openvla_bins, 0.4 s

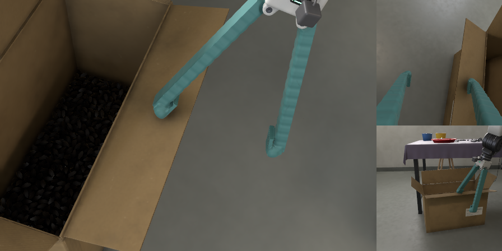R 55 2 844, -34 67 67, -93 -33 -14, 190. Camera 1094, 9 -52 -85

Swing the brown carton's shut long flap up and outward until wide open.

135 137 138 128 129 128 255
